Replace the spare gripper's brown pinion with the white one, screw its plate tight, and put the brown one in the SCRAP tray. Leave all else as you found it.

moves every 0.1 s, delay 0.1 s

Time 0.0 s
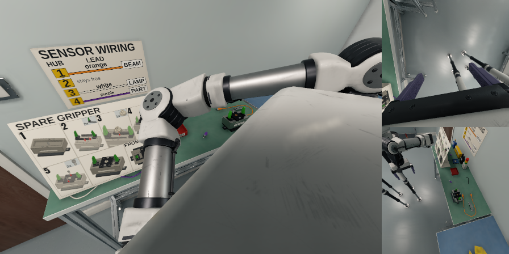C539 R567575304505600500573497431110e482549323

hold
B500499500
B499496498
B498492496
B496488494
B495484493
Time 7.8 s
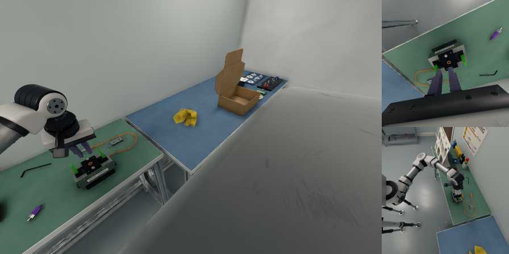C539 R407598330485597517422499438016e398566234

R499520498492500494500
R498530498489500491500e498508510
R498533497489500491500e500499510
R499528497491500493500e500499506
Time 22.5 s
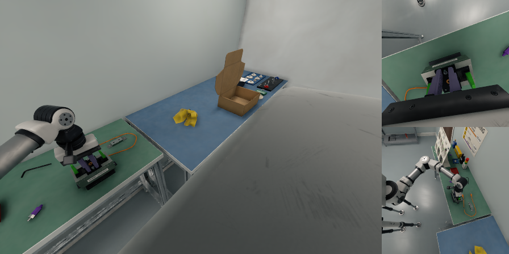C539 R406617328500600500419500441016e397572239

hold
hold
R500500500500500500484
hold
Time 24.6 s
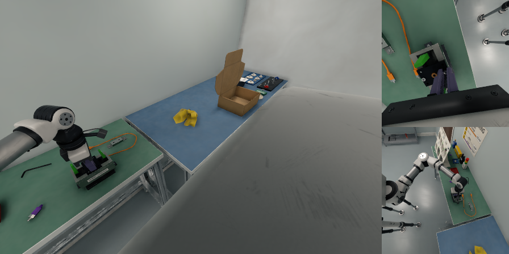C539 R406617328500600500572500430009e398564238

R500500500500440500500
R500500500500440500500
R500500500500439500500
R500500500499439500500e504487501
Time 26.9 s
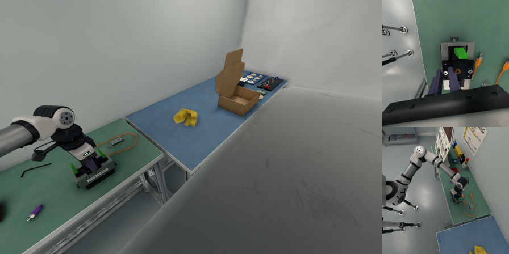C539 R406617328500600500415500552016e403547238

R500500501500547500500
R500500500500560500500
R500501500500560500500e493519499
R500500500500561500500
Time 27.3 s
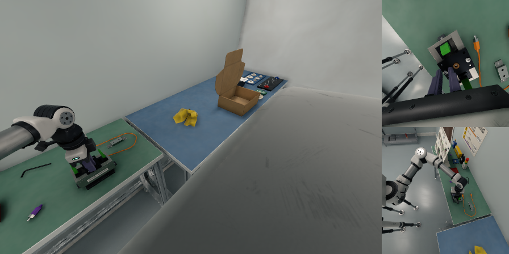C539 R406617328500600500460500592016e401551238

R500500500500561500500
R500500500500561500500
R500500500500560500500
R500500500500560500500
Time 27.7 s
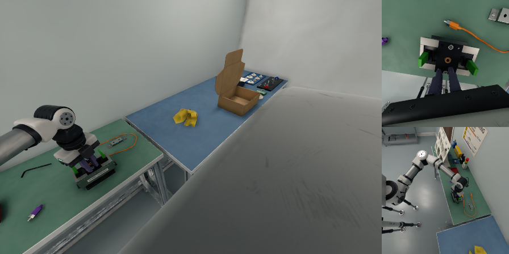C539 R406617328500600500541500591016e399558237

R500500500500561500500
R500500500500561500500
R500500500500561500500
R500501500500560500500e497516501
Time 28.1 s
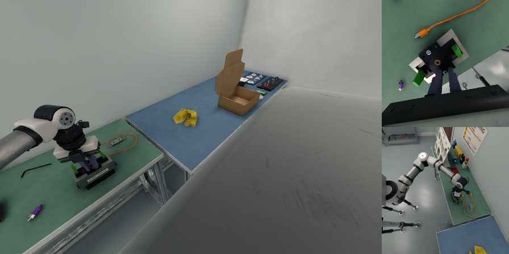C539 R406617328500600500598500520016e398564238

R500500500500560500500
R500500500500560500500
R500500501500561500500
R501500500500561500500
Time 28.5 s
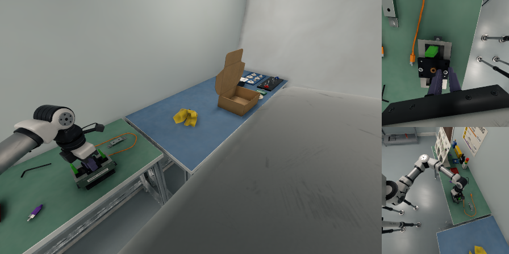C539 R406617328500600500581500441016e397569238

R500500500500561500500
R500500500500560500500
R500500500499560500500
R500500500499561500500
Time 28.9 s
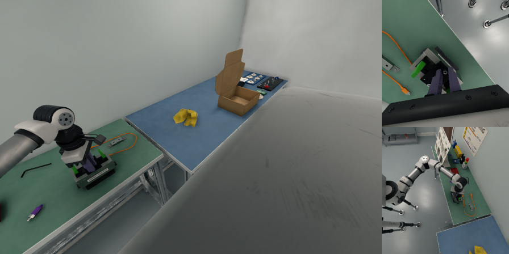C539 R406617328500600501521501402016e397571238

R500500500500561500500
R500500500500561500500e500500500
R500500500500560500500e501492500
R500500500500561500500
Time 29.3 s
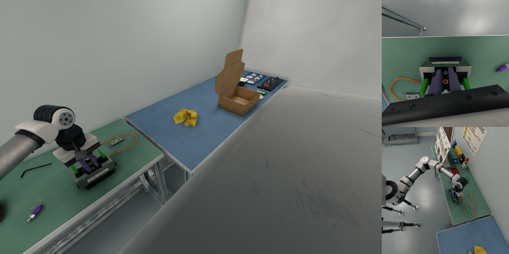C539 R406617328500600500433500426016e397572239

R500500500500557500500
R500500500500537500500
R500500500500516500500
hold
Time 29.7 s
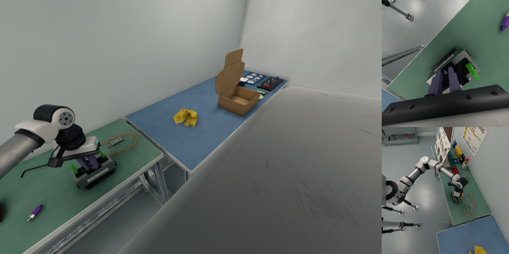C539 R406617328500600500404500471016e397572239

R500500500500500500484
hold
hold
hold
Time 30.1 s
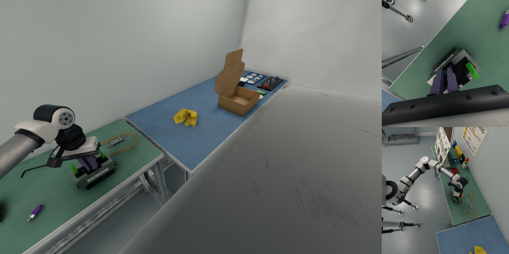C539 R406617328500600500404500472010e397572239

R500500500500496500500
R500500500500477500500
R500500500500455500500
R500500500500442500500
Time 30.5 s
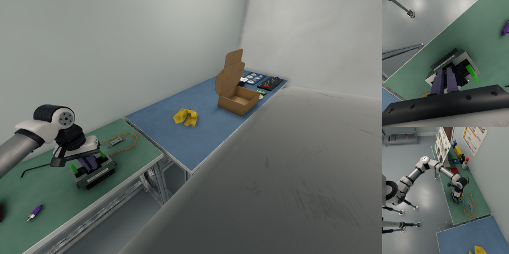C539 R406617328500600500412500453009e397572239

R500500500500440500500
R500500500500439500500
R500500500500439500500
R500500500500439500500
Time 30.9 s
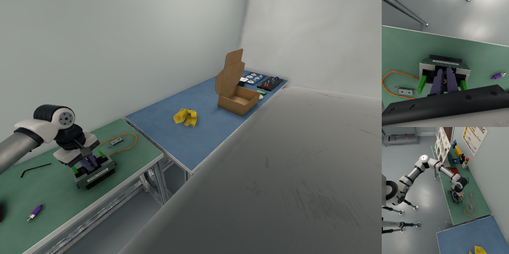C539 R406617328500600500486500401009e397567238

R500500500500440500500
R500500500500440500500
R500500500500439500500
R500500500500439500500
